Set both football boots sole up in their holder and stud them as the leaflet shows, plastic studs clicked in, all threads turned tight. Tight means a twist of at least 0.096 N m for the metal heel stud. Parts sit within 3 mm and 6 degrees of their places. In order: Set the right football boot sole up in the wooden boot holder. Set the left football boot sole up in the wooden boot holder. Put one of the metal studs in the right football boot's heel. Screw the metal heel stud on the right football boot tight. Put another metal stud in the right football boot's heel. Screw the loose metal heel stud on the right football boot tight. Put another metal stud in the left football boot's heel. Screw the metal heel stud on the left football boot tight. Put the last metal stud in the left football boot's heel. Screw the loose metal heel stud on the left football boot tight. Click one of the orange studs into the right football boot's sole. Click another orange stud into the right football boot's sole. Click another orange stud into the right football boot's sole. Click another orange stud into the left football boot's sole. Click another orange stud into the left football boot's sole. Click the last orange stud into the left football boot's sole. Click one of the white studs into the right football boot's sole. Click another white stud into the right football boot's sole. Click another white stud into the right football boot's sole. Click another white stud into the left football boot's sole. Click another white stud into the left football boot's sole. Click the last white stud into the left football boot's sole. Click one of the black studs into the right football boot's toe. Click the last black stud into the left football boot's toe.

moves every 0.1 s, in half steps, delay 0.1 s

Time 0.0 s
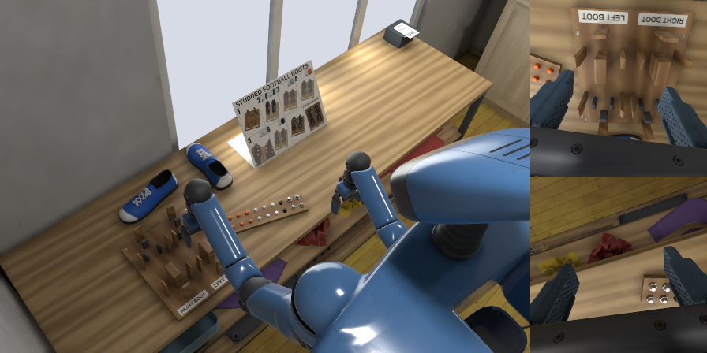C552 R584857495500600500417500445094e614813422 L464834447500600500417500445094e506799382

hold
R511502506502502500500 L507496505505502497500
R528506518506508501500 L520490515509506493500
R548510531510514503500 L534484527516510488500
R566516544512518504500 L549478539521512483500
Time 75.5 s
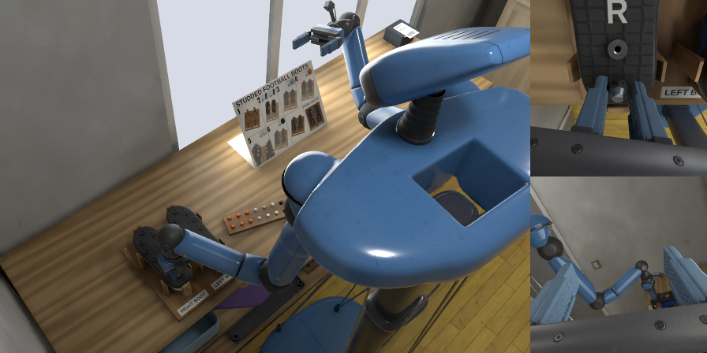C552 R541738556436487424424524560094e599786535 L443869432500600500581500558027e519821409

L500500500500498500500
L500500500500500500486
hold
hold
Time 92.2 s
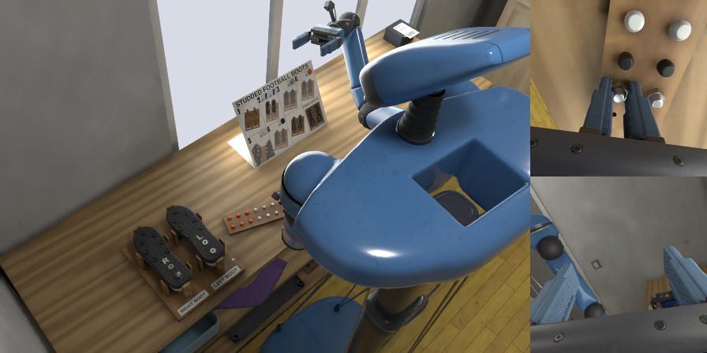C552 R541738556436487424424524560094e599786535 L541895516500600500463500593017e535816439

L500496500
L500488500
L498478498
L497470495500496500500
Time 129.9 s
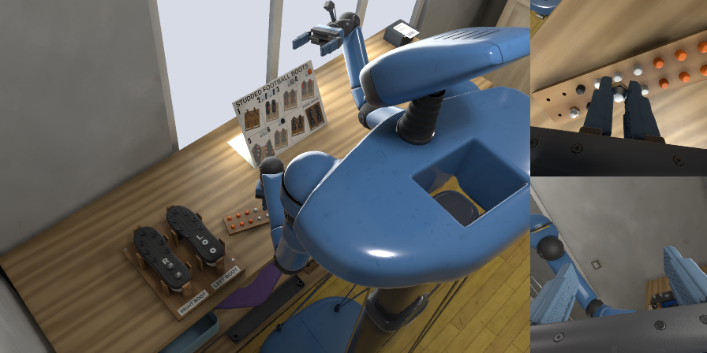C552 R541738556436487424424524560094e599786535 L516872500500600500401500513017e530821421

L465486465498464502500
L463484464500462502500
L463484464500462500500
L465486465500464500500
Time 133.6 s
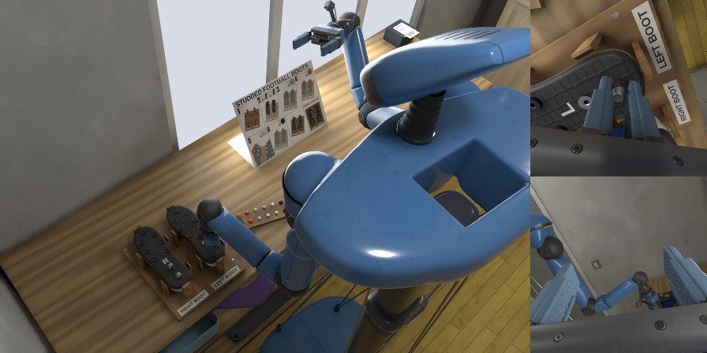C552 R541738556436487424424524560094e599786535 L470869455500600500499500400017e531822406

L500504500500600500500
L500504500500600500500
L500504502500602500500
L500504502500602500500
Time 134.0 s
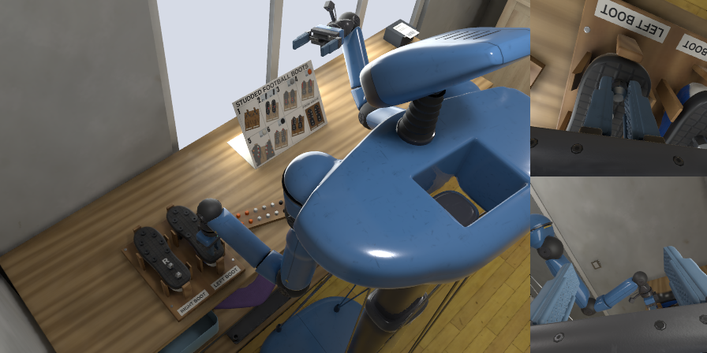C552 R541738556436487424424524560094e599786535 L470869454500600500431500427017e531822406

L500504502500602500500
L500504502500602500500
L500504502500600500500
L502504502500600500500
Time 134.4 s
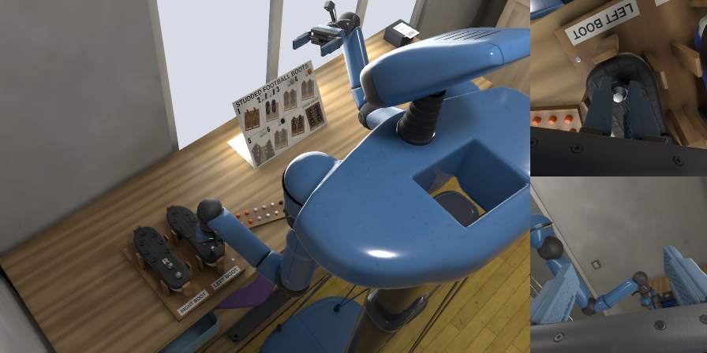C552 R541738556436487424424524560094e599786535 L470869454500600499400500496017e531822406

L502504502500602500500
L502504500500602500500
L502504500500600498500
L502504500500600498500
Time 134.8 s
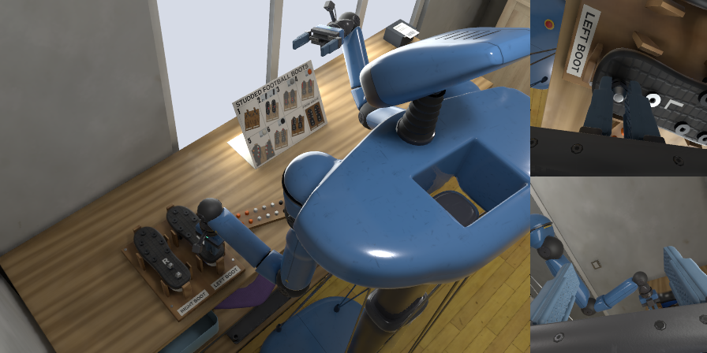C552 R541738556436487424424524560094e599786535 L469869455499600499425500567017e532822406

L502504500500602500500
L502504500500602500500
L502504498500594498510
L502504498500558498509
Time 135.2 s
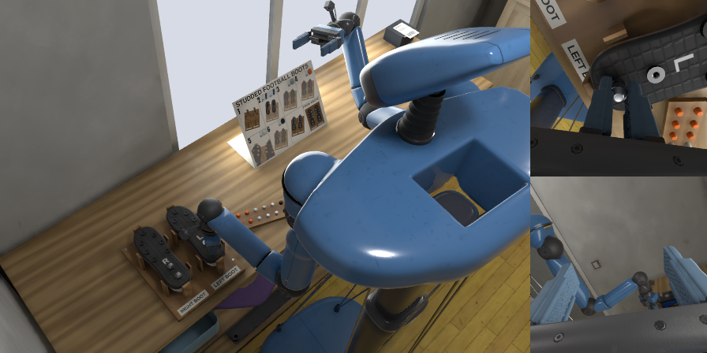C552 R541738556436487424424524560094e599786535 L469869455499600500493500600017e532822406

L502504498500520500500
hold
hold
hold
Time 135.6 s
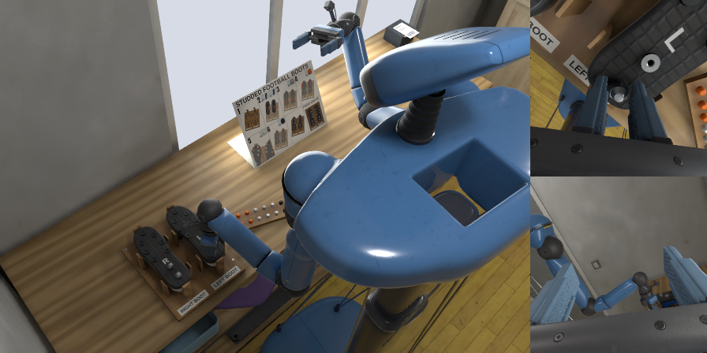C552 R541738556436487424424524560094e599786535 L470869455500600500518500598027e532823405

L500498500500494500500
L500498500500456500500
L500500500500416500500
L500500500500400500500
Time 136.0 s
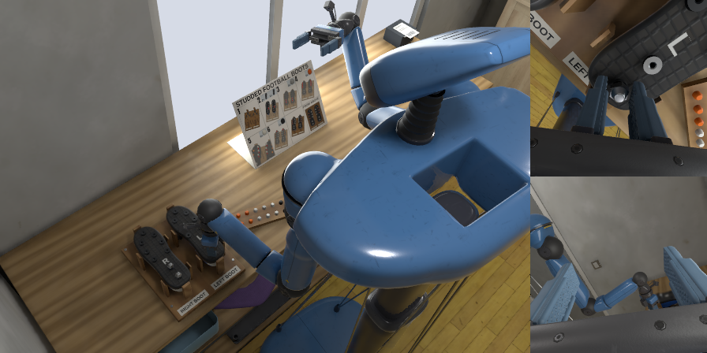C552 R541738556436487424424524560094e599786535 L470869455500600500504500600026e532822405

L500500500500396500500
L500500500500396500500
L500500500500394500500
L500498500500394500500
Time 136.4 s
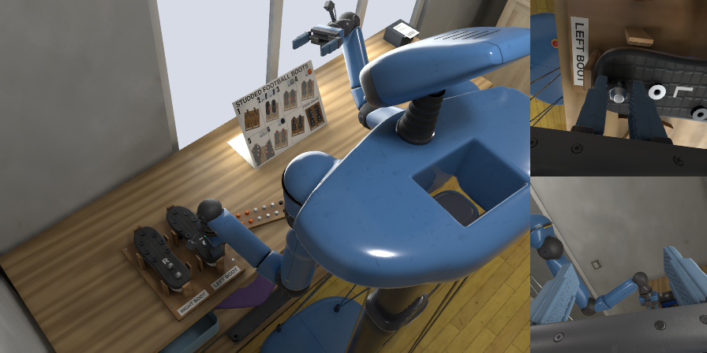C552 R541738556436487424424524560094e599786535 L470869455500600500432500573026e532822406

L500498498500396500500
L500500498500396500500
L500500500500396500500
L500500500500396500500
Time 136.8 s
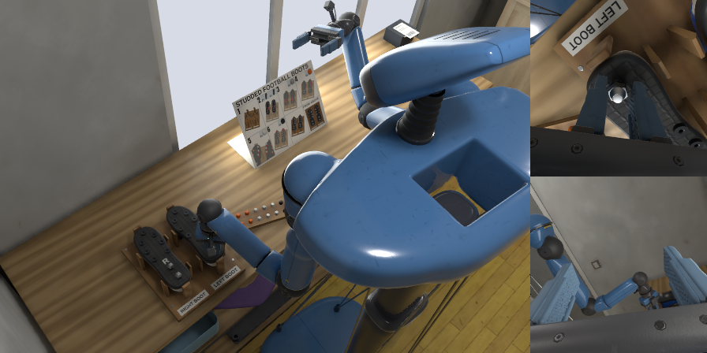C552 R541738556436487424424524560094e599786535 L470869455500600500400500501026e532822406

L500500500500396500500
L502500500500396500500
L502498500500396500500
L500498500500396500500
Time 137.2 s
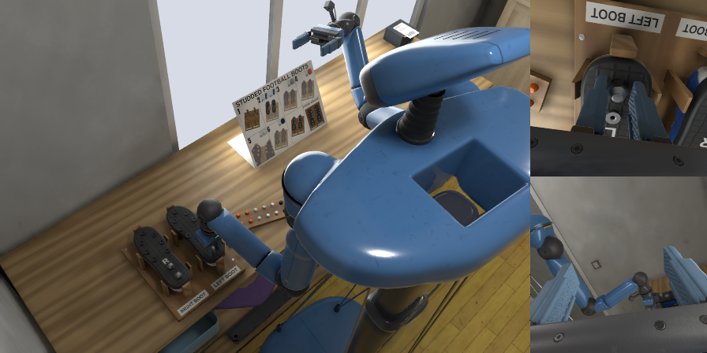C552 R541738556436487424424524560094e599786535 L470869455500600500430500429026e532822406

L500500500500394500500
L500500498500394500500
L500500498500396500500
L500500500500396500500
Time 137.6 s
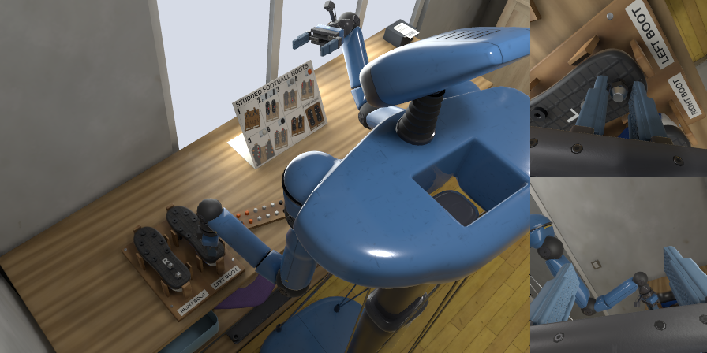C552 R541738556436487424424524560094e599786535 L470869455500600500503500400026e531822406

L500500500500396500500
L500498500500396500500
L500498500500396500500
L500500500500396502500
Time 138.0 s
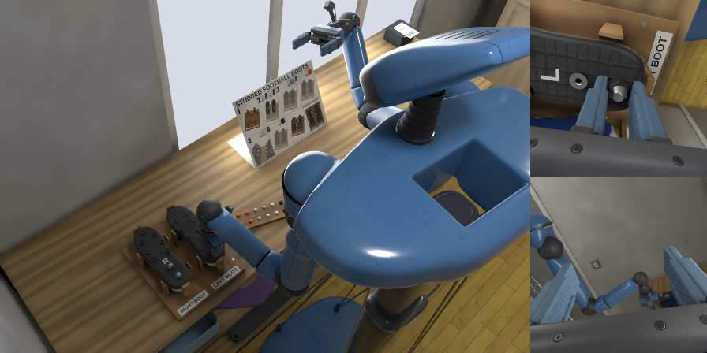C552 R541738556436487424424524560094e599786535 L470869455501600500574499433026e531822406

L500500500500396502500
L500500500502396500500
L500500500502402500500
L500500500500440500500
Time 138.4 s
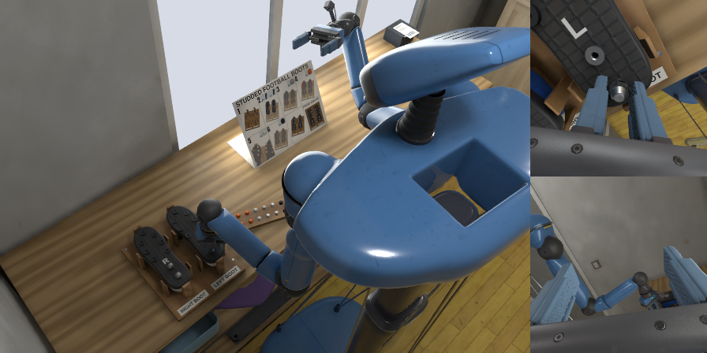C552 R541738556436487424424524560094e599786535 L470869455500600500600500507026e532822406

L500500500500480500500
hold
L500498498500500500486
hold
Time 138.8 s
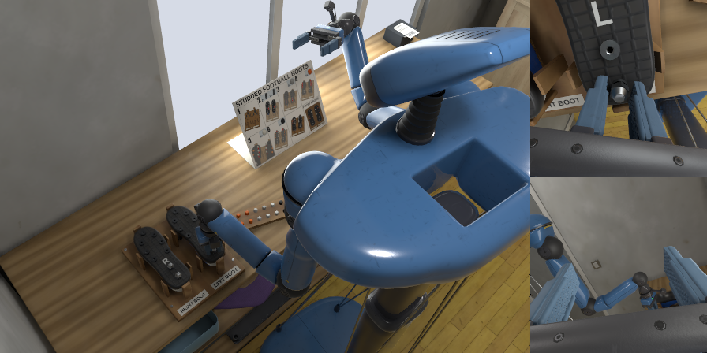C552 R541738556436487424424524560094e599786535 L470869455500600501594500534026e532822405

hold
L502500500
hold
L500500500
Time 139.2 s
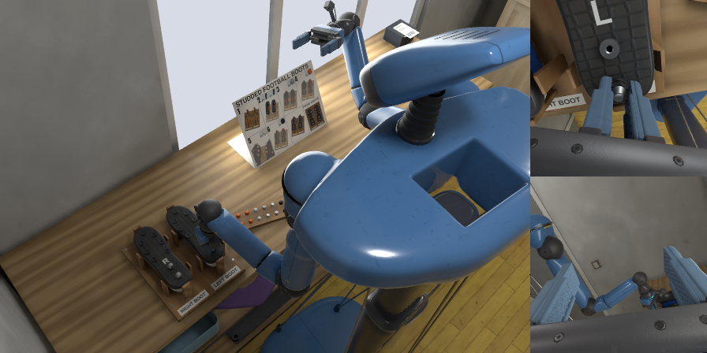C552 R541738556436487424424524560094e599786535 L470869455500600501594500534018e532822405

L500500500500508500500
L500500500500546500500
L500500500500584500500
L500500500500600500500
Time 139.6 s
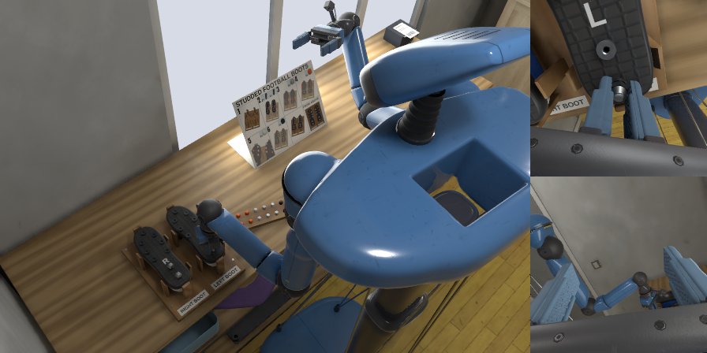C552 R541738556436487424424524560094e599786535 L470869455500600500598500518018e532822405

L500500500500604500500
L500500500500606500500
L500500500500604500500
L500500500500604500500
